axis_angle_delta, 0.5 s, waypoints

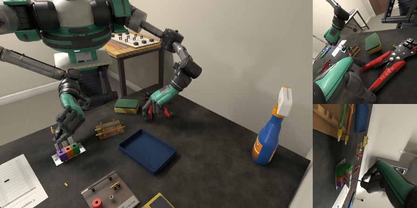R 579 -151 81, 54 -70 -46, 82 57 9, 0, tips 15 40 124, 16 54 126, 6 44 67, -10 41 60, -21 40 55. L 519 206 17, 1 -3 -100, 23 97 -2, 94, tips 15 8 124, 23 -102 125, 6 -101 125, -10 -40 66, -21 -39 59. Base. Camera 1059 -67 457, -76 36 -54, 43 90 0

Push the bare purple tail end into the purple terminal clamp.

right position: 0.0 0.0 -0.6; rotation: 0.26 0.89 0.38 0.2; gripper: 0.1; thumb: 0.1 1.3 -0.4; index: 0.2 -1.5 -0.6; middle: 0.0 0.0 0.0; ring: 0.0 0.0 -0.1; little: 0.0 0.0 0.0
left position: 0.0 0.0 0.0; thumb: 0.0 0.0 0.0; index: 0.0 0.0 0.0; middle: 0.0 0.0 0.0; little: -0.1 0.0 0.0
base: 0.0 0.0 0.0
